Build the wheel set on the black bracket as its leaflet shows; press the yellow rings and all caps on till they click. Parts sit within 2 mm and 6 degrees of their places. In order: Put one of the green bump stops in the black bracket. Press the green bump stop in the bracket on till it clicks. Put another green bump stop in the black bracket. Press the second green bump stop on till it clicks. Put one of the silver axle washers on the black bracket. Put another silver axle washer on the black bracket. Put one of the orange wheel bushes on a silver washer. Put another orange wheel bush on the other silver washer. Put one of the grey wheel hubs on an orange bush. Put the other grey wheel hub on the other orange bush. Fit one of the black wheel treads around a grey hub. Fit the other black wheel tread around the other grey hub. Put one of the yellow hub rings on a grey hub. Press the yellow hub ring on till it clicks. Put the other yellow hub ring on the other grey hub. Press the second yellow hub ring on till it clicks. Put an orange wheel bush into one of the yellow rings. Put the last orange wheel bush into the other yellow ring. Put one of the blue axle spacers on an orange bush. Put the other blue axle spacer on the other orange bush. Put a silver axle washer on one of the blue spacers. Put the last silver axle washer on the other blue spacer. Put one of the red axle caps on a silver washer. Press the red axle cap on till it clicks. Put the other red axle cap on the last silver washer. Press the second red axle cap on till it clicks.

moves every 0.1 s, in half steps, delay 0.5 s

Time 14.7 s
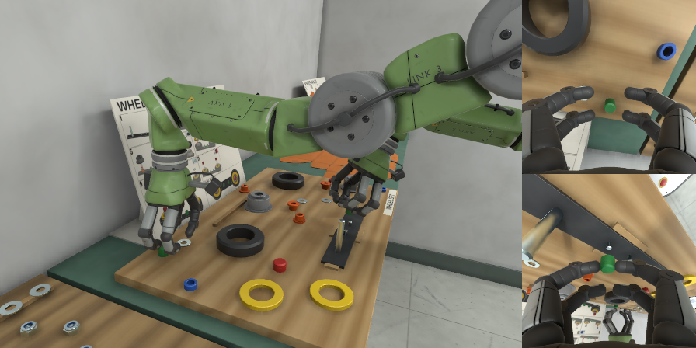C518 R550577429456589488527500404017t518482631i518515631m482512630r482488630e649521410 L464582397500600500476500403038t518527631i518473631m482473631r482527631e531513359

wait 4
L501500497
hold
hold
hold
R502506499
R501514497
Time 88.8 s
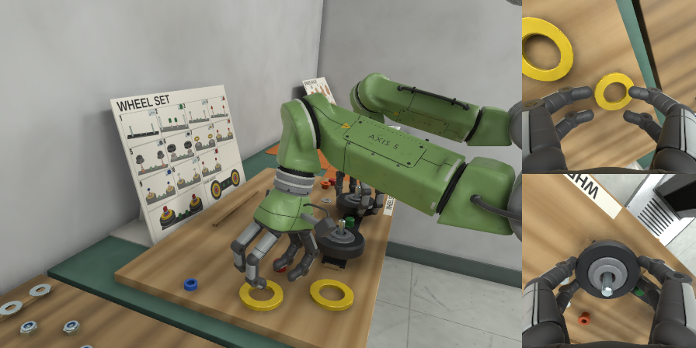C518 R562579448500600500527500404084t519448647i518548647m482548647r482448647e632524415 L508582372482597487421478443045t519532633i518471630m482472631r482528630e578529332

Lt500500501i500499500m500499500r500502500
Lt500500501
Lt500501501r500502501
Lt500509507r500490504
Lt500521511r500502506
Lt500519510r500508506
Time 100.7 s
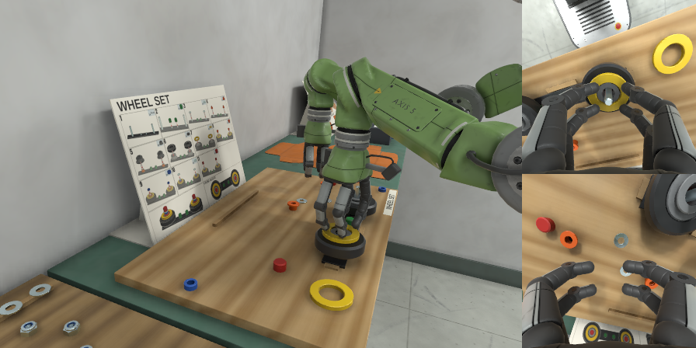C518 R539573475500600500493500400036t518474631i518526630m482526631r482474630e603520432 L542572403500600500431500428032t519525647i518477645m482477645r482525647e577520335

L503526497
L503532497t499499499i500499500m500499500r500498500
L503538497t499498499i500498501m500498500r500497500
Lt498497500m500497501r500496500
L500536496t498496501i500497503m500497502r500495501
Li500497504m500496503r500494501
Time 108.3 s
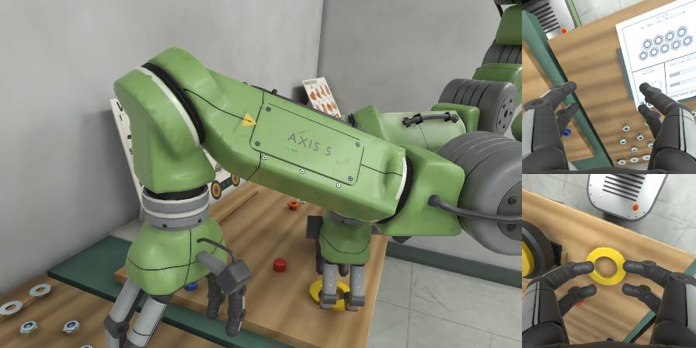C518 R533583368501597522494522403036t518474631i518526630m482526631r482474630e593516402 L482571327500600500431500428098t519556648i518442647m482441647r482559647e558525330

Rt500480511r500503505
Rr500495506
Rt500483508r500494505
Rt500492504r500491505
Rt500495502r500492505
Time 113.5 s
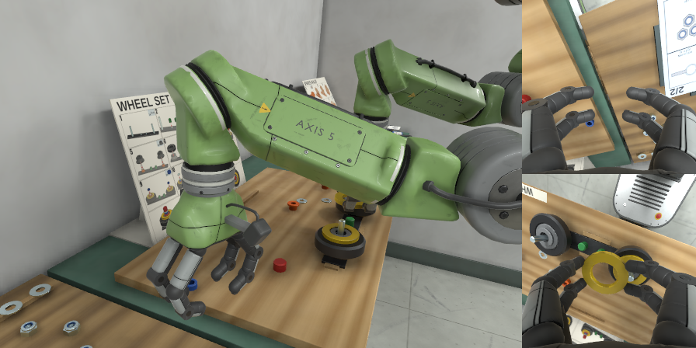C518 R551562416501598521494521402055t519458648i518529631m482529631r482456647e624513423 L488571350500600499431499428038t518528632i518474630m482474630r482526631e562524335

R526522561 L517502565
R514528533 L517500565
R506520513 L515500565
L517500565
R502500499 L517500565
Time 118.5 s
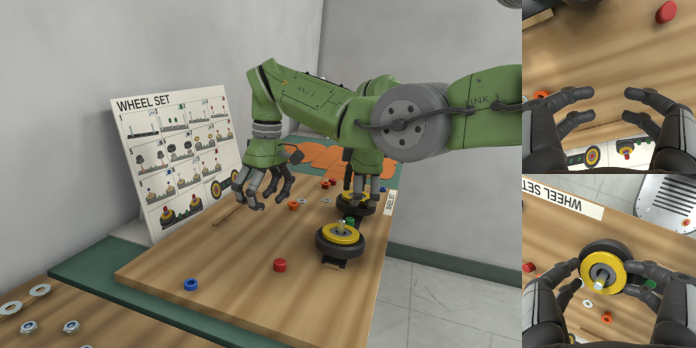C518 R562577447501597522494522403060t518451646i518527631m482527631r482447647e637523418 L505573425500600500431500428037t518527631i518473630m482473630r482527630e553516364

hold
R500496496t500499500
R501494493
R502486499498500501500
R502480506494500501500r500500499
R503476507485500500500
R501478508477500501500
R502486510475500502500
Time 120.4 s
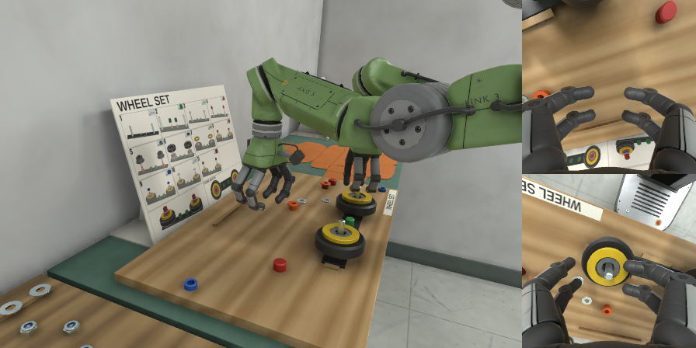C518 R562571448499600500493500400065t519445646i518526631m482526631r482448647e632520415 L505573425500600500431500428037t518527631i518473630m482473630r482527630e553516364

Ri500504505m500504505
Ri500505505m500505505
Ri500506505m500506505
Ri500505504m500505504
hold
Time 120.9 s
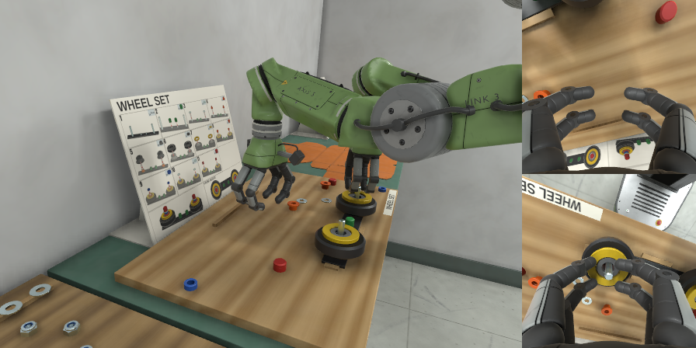C518 R562572448499600501493501400025t519475646i518516639m482516639r482475646e632520415 L505573425500600500431500428037t518527631i518473630m482473630r482527630e553516364

hold
R502506499
R502514499499500498500
R501518497
R501526497
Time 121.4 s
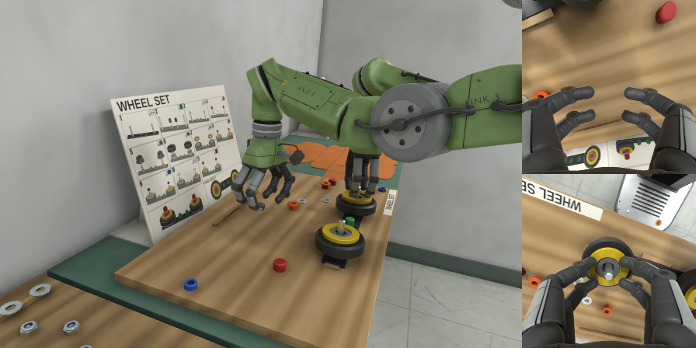C518 R562572448499600501493501400033t519475646i518524646m482524646r482475646e632520415 L505573425500600500431500428037t518527631i518473630m482473630r482527630e553516364

R502532499t499501501i500500501r500501501
R502536499t499502501i500500502m500500501r500502502
R502536499t499502502i500500503m500500502
Rt499502502
Ri500499504m500499503r500502502
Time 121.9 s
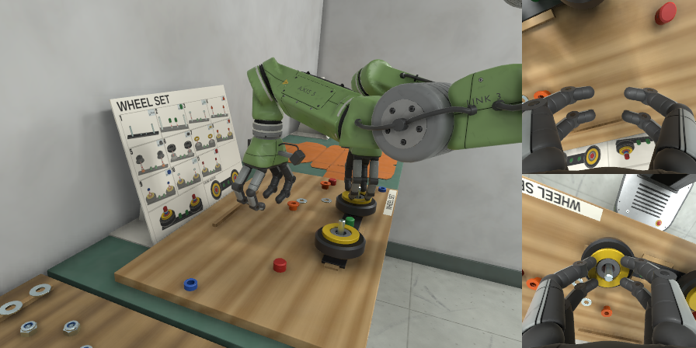C518 R562573448499600501494501400034t519475646i518525646m482525646r482475646e631521416 L506573424500600500431500428037t518527631i518473630m482473630r482527630e553515364

hold
R501534497
R502516499
R502494499
R498474501t501499497i500501496m500501496r500499497
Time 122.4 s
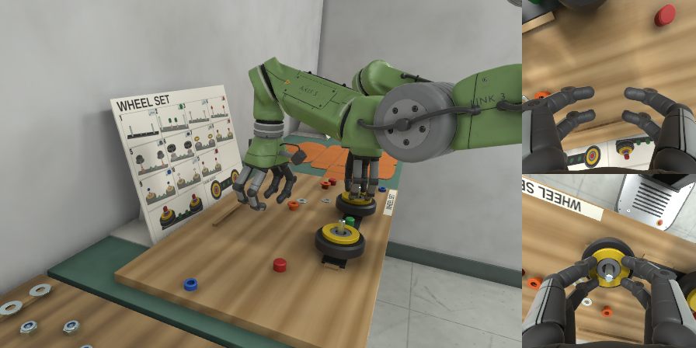C518 R562572448499600501494501400033t519476648i518525647m482525647r482476647e631521416 L506573424499600500431500428037t518527631i518473630m482473630r482527630e553516364

R492456506t501498498i500506496m500502496
R476450519i500501497m500501498r500498498
R453450538r500499500 L506496498
R432468553i500498501r500500501 L509500505
R419488565 L513502514
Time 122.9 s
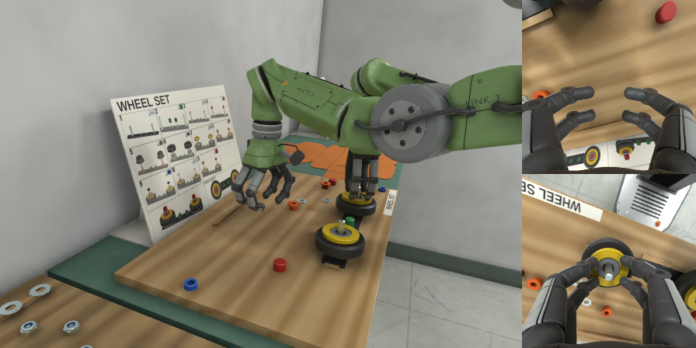C518 R562570449500600500494500400031t518477648i518524649m482524648r482477648e631520416 L505574425500600500431500428037t518527631i518473630m482473630r482527630e553516364

R415504571 L518502523
R421512573 L525502528
R444520577 L534502533
R477524582 L538502538
R518528582 L542502543
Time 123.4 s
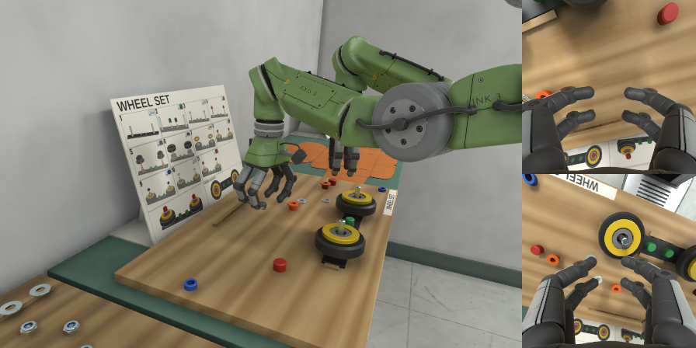C518 R550561458500600500494500400034t519475646i518525646m482525646r482475646e618516422 L507573425500600500431500428037t518527631i518473630m482473630r482527630e553515364

R553530577 L543502545
R571530568 L543502545
R575526557 L542504543
R559520540 L536508539
R539512525 L529510531
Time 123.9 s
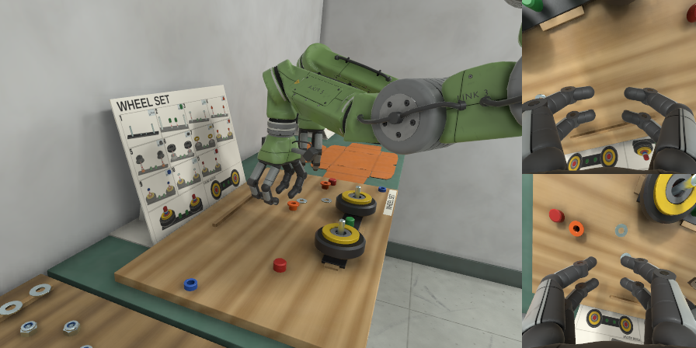C518 R536566479501600499493499400033t519475646i518525647m482525646r482475647e598517435 L514574435500600500431499428037t518527631i518473630m482473630r482527630e555514369

R520506511 L523512523
L517514514
L510516509
L506514504
hold
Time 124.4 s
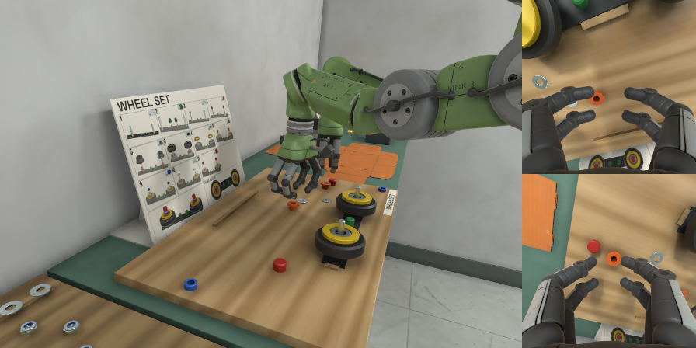C518 R553573496500600500494500400033t519475646i518525647m482525646r482475647e603521438 L525576448500600499431499428037t518527631i518473630m482473630r482527630e558512378

L501502497
hold
hold
hold
Rt500477501i500525500m500525501r500475500
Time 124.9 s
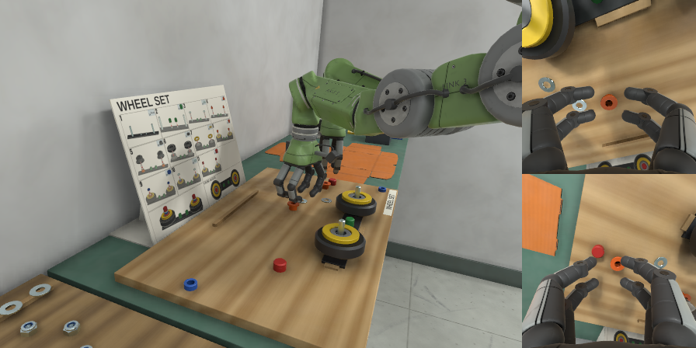C518 R553573496500600500493500400033t519475646i518525647m482525646r482475647e604522438 L528580450500600500431500428037t518527631i518473630m482473630r482527630e558512380

Rt500472500i500530500m500530500r500470500
Rt500472500i500532500m500532500r500468500
Rt500476499i500524499m500523499r500477499
Rt500479499i500520499m500519499r500481499
Rt500486500i500511500m500515499r500484499
Ri500509500m500509500
Rt500497501i500504500m500504500
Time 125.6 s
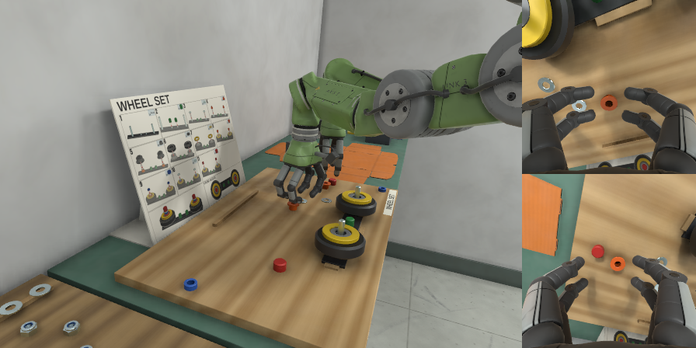C518 R553573496500600500493500400079t519453647i518547648m482547647r482453647e604522438 L528580450500600500431500428037t518527631i518473630m482473630r482527630e558512380

Rt500497500
Rt500497499
Rt500510499i500495500m500494500r500507500 L501504497
Rt500512500i500489500m500489500r500512500 L501514497
Rt500511500i500489500m500489500r500512500 L500522496
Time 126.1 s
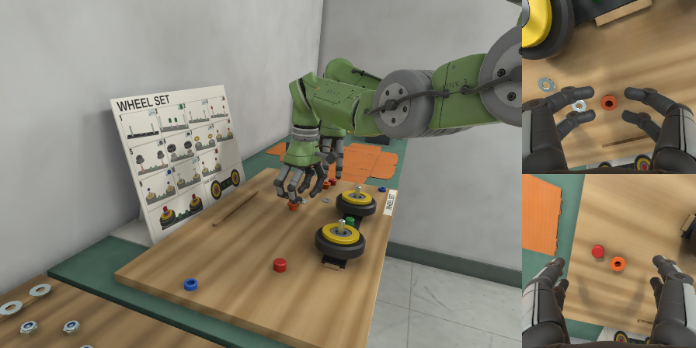C518 R553573496500600500493500400126t519428647i518573647m482574646r482426646e604522438 L528580450500600500431500428037t518527631i518473630m482473630r482527630e558512380

Rt500508500i500490500m500489500r500511500 L500524496
Rt500506500i500490500m500489500r500512500 L501516497
Rt500505500i500490500m500490500r500505500 L501506497
Rt500505500i500497500m500496500r500505500
Rt500506500i500497500m500497500r500503500
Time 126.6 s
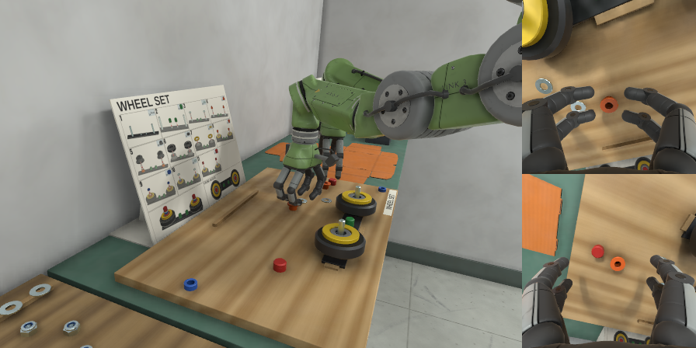C518 R553573496500600500493500400110t519437647i518564647m482564647r482437647e604522438 L528583450500600500431500428037t518527631i518473630m482473630r482527630e558513380

Rt500501500i500493500m500492500r500509500
Rt500518500i500466496m500466496r500534496
Rt500501500i500499500m500501500r500499500
Rt500497499i500502499m500501499r500499499 Lt500496500i500501500m500501500r500499500
R495500493t500496499i500506495m500504492r500496493 L501500497t500492500i500507500m500507500r500493500
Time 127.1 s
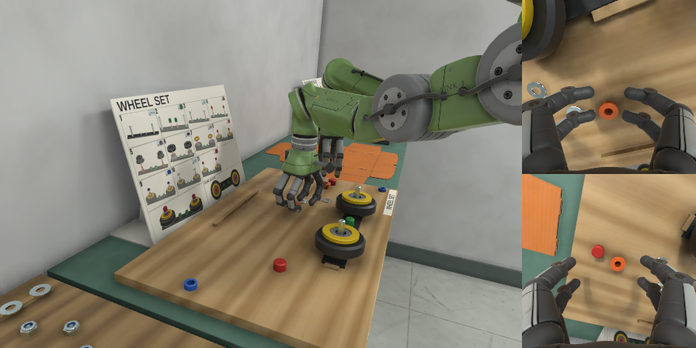C518 R553573496500600500493500400092t519446647i518554647m482553647r482446647e604522438 L528585450500600500431500428037t518527631i518473630m482473630r482527630e558513380

R487502490t500507496i500492486m500490484r500510484 L501502497t500494500i500510500m500510500r500490500
R482508488t500513491i500488485m500489486r500511486 L501502497i500505500m500505500r500495500
R478512485t500513488i500489489m500490491r500510491 Li500505500m500505500r500495500
R478516485t500513487i500497495m500497497r500503497 Lt500499500m500499500r500500499
R482518488t500509492i500497499m500497499r500504499 Lt500498500m500499500r500500499
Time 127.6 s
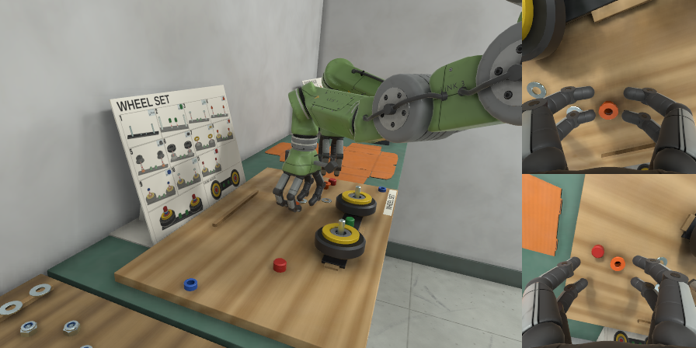C518 R553573496500600500493500400078t519450647i518544647m482543646r482457646e604522438 L528585450500600500431500428035t518525631i518474630m482474630r482526630e558514380

R490518491t500506496i500497500m500498500 Lt500501500i500501500m500501500r500498500
R496516495t500501502i500498499 Lt500500499i500503499m500505499r500495499
Rt500497504i500493498m500494498r500506498 Lt500499498i500504498m500507498r500494498
R501502497t500502499i500499500m500499500r500501500
L501494497
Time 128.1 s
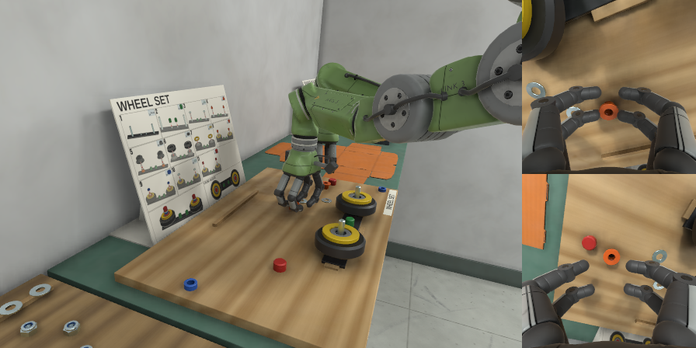C518 R548577493500600500493500400045t519469633i518530631m482528631r482471631e602522438 L528586450500600500431500428021t518519631i518483630m482480631r482520630e558514380

Rm500502501r500498501 L501486497
L504472485
L512462467
Rm500501500 L520460439
L527458416
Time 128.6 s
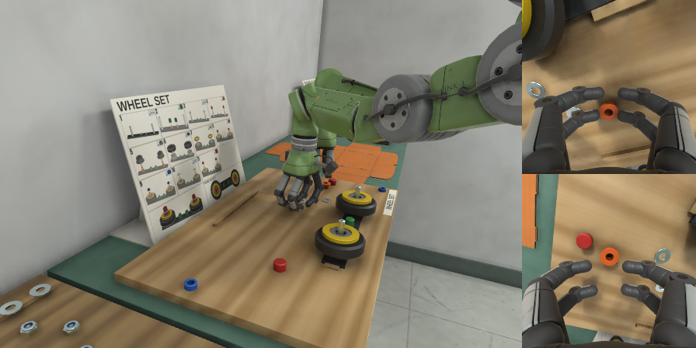C518 R547580493500600500493500400037t519472632i518525630m482524630r482476630e602523438 L528586450500600500431500428016t518518629i518487629m482480631r482520631e558514380

L531460404
L533462401
L533464401
L531464400
L530464402
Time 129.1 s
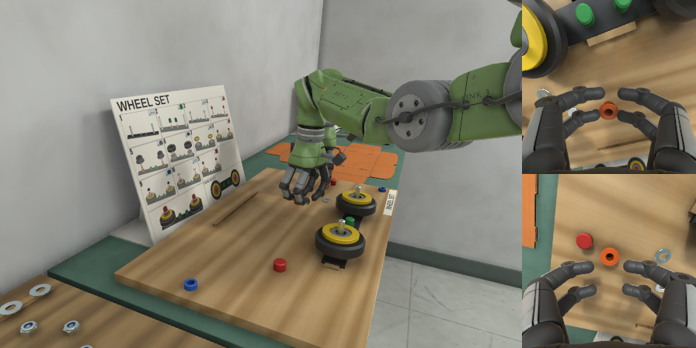C518 R547580493500600500493500400036t519474630i518526630m482526630r482474630e602523438 L531578441499600500431500428015t518518629i518487629m482480631r482520631e561515372

L528466409
L524474429
L518482451
L510490474
hold
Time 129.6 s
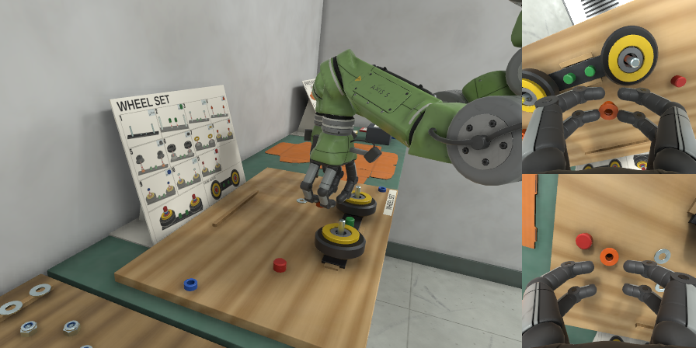C518 R547580493500600500493500400036t519474630i518526630m482527630r482474630e601523438 L539567415499600501431500428015t518518629i518487629m482480631r482520631e571517348

L501500497
hold
hold
hold
hold
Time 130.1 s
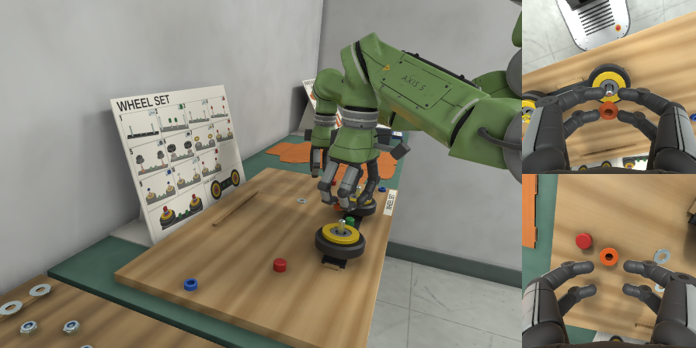C518 R547580492500600500493500400036t519474630i518526630m482527630r482474630e601523438 L543562402499600500431500428015t518518629i518487629m482480631r482520631e578514334

hold
L504506494
L509514490
L510516489
L509514490
L506516493
L503520497
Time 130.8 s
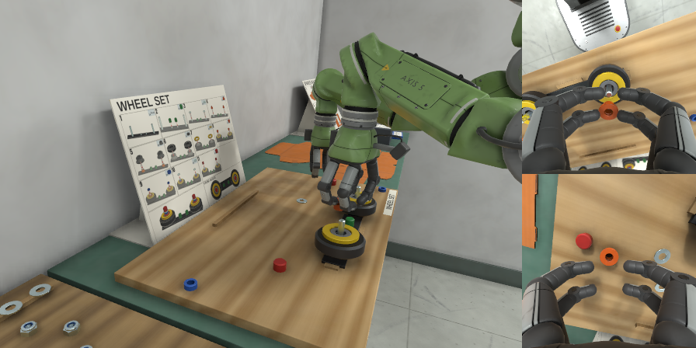C518 R547580493500600500493500400036t519474630i518526630m482527630r482474630e601523438 L544562401500600500431500428015t518518629i518487629m482480631r482520631e578514334

L502530499
L502538499
L501540497
L501536497
L501522497
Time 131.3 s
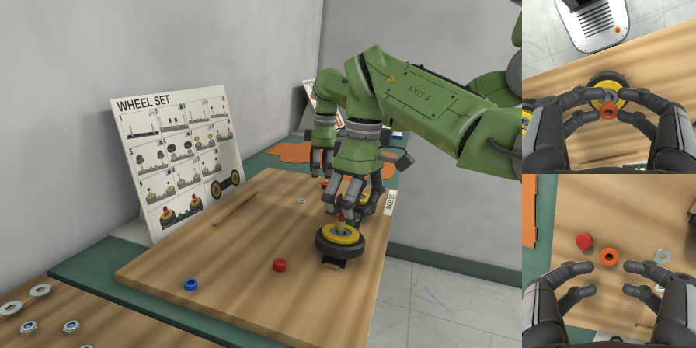C518 R547580492500600500493500400036t519474630i518526630m482527630r482474630e601523438 L545568399500600500431500428015t518518629i518487629m482480631r482520631e579516331

hold
hold
hold
R503512497
R506522498
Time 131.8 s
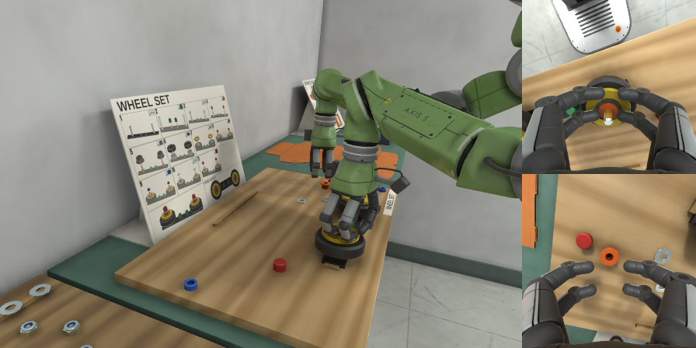C518 R547580493500600500493500400036t519474630i518526630m482527630r482474630e601523438 L545577399500600500431500428015t518518629i518487629m482480631r482520631e579520331

R504526498
R502524499
R501514497
hold
hold
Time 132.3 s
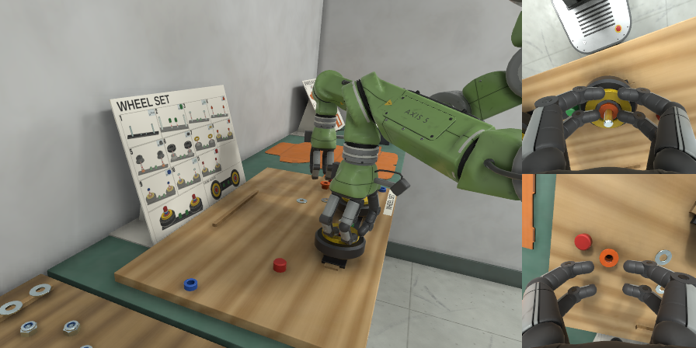C518 R547582492500600500494500400036t519474630i518526630m482527630r482474630e602524438 L545577399500600500431500428015t518518629i518487629m482480631r482520631e579520330

R501500497t500503500i500497500m500497500r500503500
Rt500505500i500495500m500492500r500505500 L502498499t500502501i500497501m500503499r500497499
Rm500495500 Lt500507501i500490501m500497499r500504499
R502500499i500495500m500495500r500505500 Lt500510502i500486502m500492500r500508500
Rt500502500i500495500m500495500r500505500 Lt500508501i500488501m500491500r500509500
Ri500495500 L501496497i500493501r500506501
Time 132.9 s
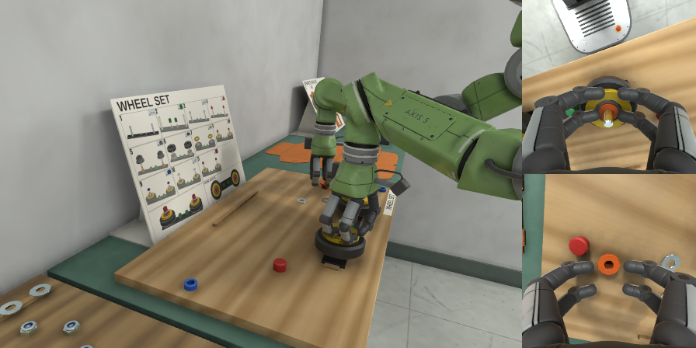C518 R547586492500600500493500400036t519474630i518526630m482526630r482474630e602525438 L545577399500600500431500428015t518518629i518487629m482480631r482520631e579520330

Rt500503500r500503500 L501480497m500497500
Rt500500499i500498499m500499499r500502499 L499464498
Rt500502499i500496498m500497498r500504498 L484456494
R499498498m500497498 L467458484499500498500
R499492498t500504499i500494498m500495499r500504499 L441474473
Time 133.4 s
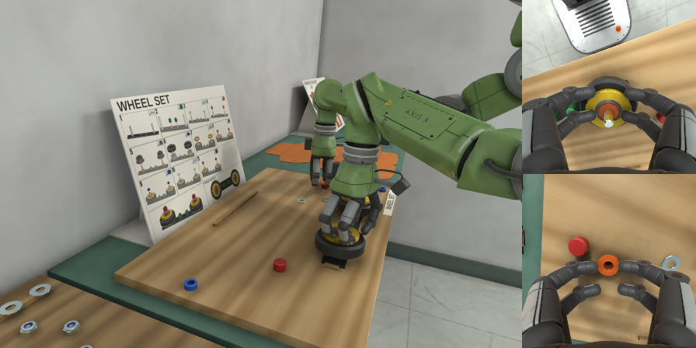C518 R547586492500600500493500400024t519479630i518519631m482518631r482482630e602525438 L545577399500600500431500428039t518528631i518473630m482473631r482527630e579520330

R500482496m500496499r500503499 L417492464497500499500
R495474483t500505498i500493498 L405508456497500499500
R488470466r500502500 L402516455497500499500
R478472440 L402520455497500499500
R473474418 L400518456
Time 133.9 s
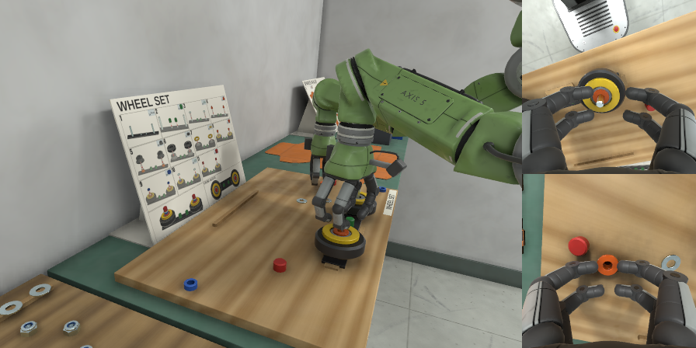C518 R547586492500600500493500400023t519479630i518518630m482514629r482486629e602525438 L540568397501600500431500428040t518528631i518472631m482472631r482528631e579517331

R483470405t500504499i500494498m500501501r500499501 L400518454498500501500
R502464403t500503499i500495498m500502501r500498501 L402520455496500502500
R523456407i500496498r500497501 L403520457496500502500
R536452412t500502499m500502501 L403520457498500501500
R543454423 L411524460498500501500
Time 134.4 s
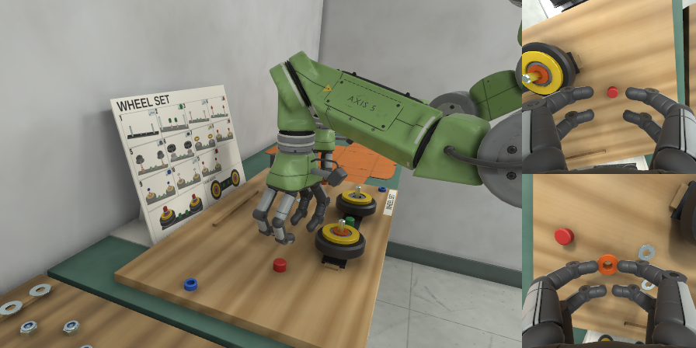C518 R544579483500600501493501400023t519480631i518518631m482511628r482489628e603524435 L514571386503600498431501428040t518528631i518472631m482472631r482528631e572518337

R543458433i500497499m500502501 L425528467498500501500
R535466450r500499501 L452530479
R524478466 L479530492
R514490483 L495518498499500503500
Rm500499500 L500506500
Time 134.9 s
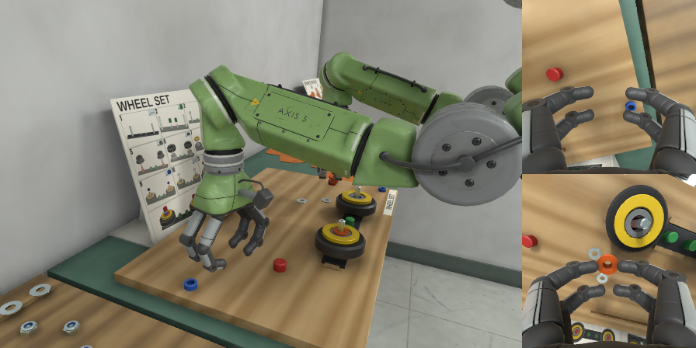C518 R548567457499600501493501400023t519479631i518518631m482513629r482486629e617518422 L486577373505600496431501428040t518528631i518472631m482472631r482528631e552519343

Rt500503498i500496498r500501499
hold
hold
Ri500495498 L502498499
Rm500499499r500501499
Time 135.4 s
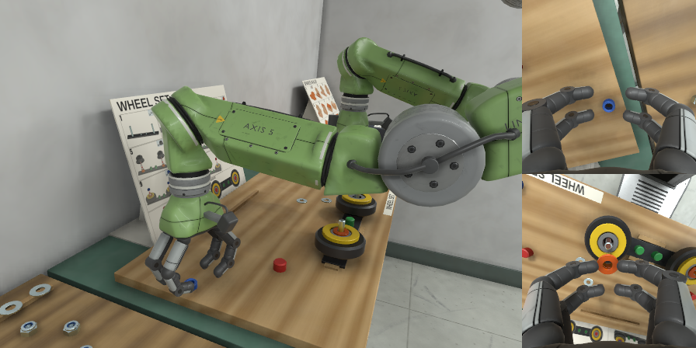C518 R554562449500600501493500400023t519480631i518518631m482514630r482486630e624515419 L479583370505600495431500428040t518528631i518472631m482472631r482528631e547520344

Ri500494497
Rr500501500
Rt499504499m500499500
Rr500501500
Rm500499500
Rt500503498i500495498
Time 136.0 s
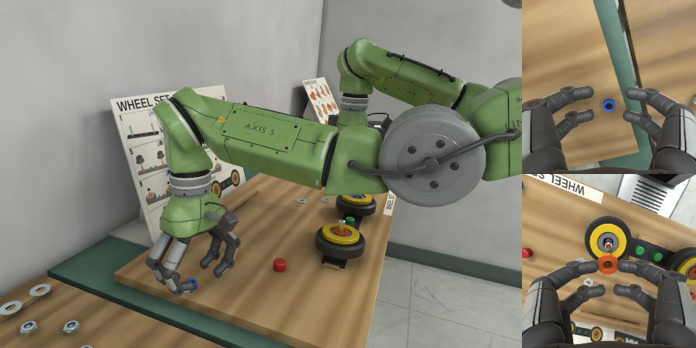C518 R554562449500600500493500400023t519480631i518518631m482513629r482487629e623515420 L479583371505600495431500428040t518528631i518472631m482472631r482528631e547521344

Rm500501500r500499500 L503498501
Ri500496499r500498501
Rt500502499m500502501
Ri500497498
hold
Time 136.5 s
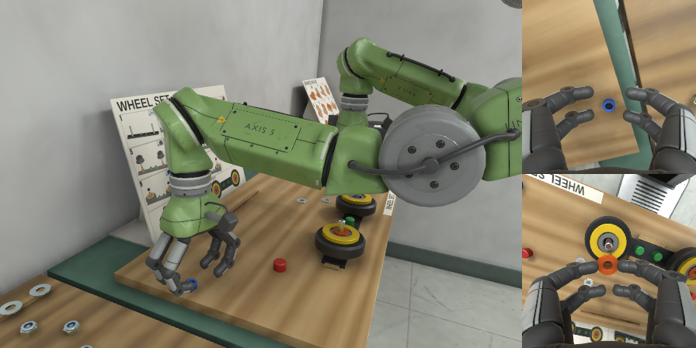C518 R554562449500600500493500400023t518480631i518518631m482512629r482488629e623515420 L479583371505600495431500428040t518528631i518472631m482472631r482528631e547521344

R506502498i500497498m500501500r500499500
R515510496
R523514497i500496499
R523514497t500503498i500495498m500498499r500502499
R516516497t500504498i500493497m500497499r500503499
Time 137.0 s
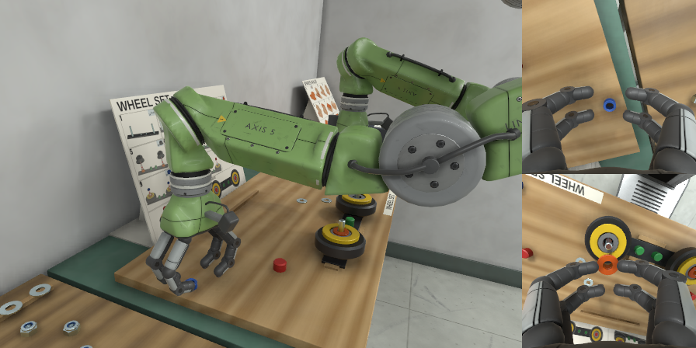C518 R554562449500600500493500400023t518480631i518518631m482514630r482486630e623515420 L479583371505600495431500428040t518528631i518472631m482472631r482528631e547520344

R508518499m500497499r500503499
R502524499
R500534500i500494497
R502540499i499495497m500501500r500499500
R502540499t500503499i499496498m500502501r500498501
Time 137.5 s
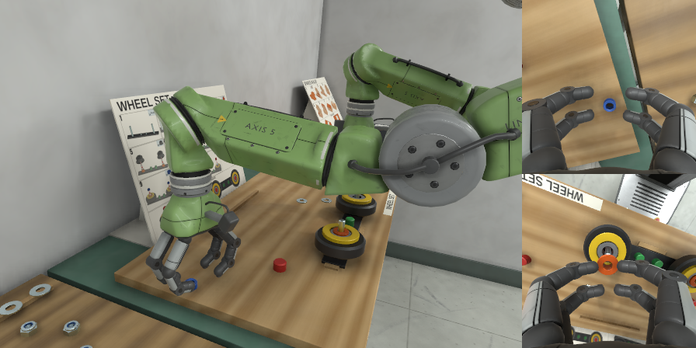C518 R558565448500600500493500400023t518480631i518518631m482514629r482486629e627516418 L479583371505600495431500428040t518528631i518472631m482472631r482528631e547520344

R502530499t500502499i499496498
Ri499497499m500502501r500498501
R502502499i499497499
Ri499497499
Ri499497499
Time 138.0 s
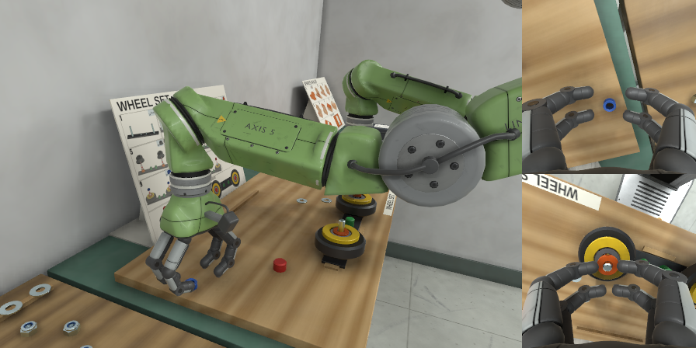C518 R558574448500600500493500400023t518480631i518518631m482512629r482488629e628519417 L479583371505600495431500428040t518528631i518472631m482472631r482528631e547520344

Rt500501499i500498499 L501508497t500492500i500506500m500506500r500494500
R502498499t500501500i500499500 L500522496t500488500i500511500m500511500r500488500
Rt500499500i500501500m500501500r500499500 L499528498t500494500i500505500m500506500r500494500
Rt500498500i500502500m500502500r500498500 L500524500t500500499i500502498m500502498r500497498
Rt500497500i500503500m500503500r500497500 L502514499t500504500i500502500m500502500r500498500
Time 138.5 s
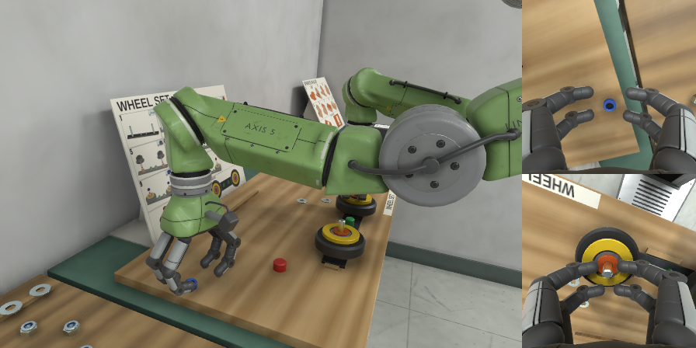C518 R558577448500600500493500400023t518479631i518518631m482514630r482486630e628521417 L479583371505600495431500428040t518528631i518472631m482472631r482528631e547520344

R502498499t500494500i500507500m500510501r500491501 Lt500499500i500505500m500505500r500496500
R501488502t500493500i500509500m500512501r500488501 L502500499t500497501i500504501m500504501
R499472503t500496499 Lt500495500m500503500
R490460513t500498500m500506500r500494500 Lt500500499i500501499m500501499r500498499
R477456532 Lt500499498i500504497m500505497r500495497
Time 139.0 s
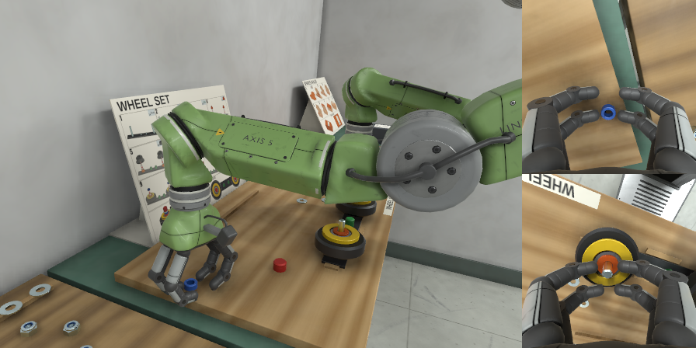C518 R558577448500600500493500400025t518478631i518519631m482515630r482485630e628521417 L479589370505600495431500428025t518521630i518479630m482479630r482520630e547522344

R460470554501500497500 Lt500497498i500507496m500508496r500492496
R446494571t500501500 Lr500492496
R446514578499500498500 L503494501
R459524581499500498500 L504482500i500501500
R490528574502500499500 L516472506
